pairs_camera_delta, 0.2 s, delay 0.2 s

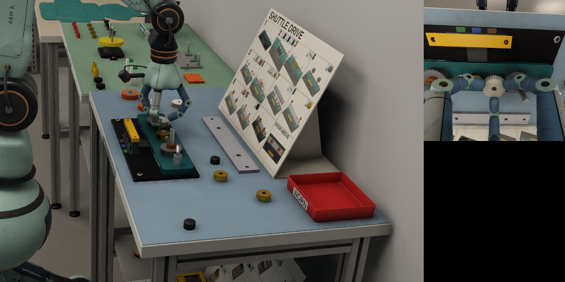R -120 -48 1538, -7 91 41, 20 -39 90, 32, tips 0 -25 132, 21 12 132, -20 11 132. Base. Camera 639, 8 -91 -40

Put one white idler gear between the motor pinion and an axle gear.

position x=+0 y=+4 z=+2 grip=-15 thumb thumb_x=+0 thumb_y=+5 thumb_z=-3 index index_x=-6 index_y=-4 index_z=-3 middle middle_x=+6 middle_y=-4 middle_z=-3 | base forward=+0 left=+0 turn_left=+0.0
